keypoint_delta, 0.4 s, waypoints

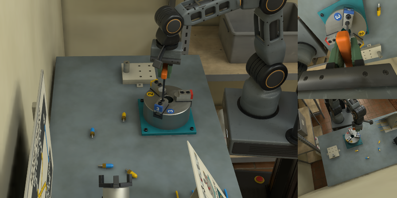R 94 929 1300, 0 100 0, -99 0 12, 17. Base. Camera 1162, 3 63 78, 100 -5 0

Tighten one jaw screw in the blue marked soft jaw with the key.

R499500500474500487529500513 B500500500
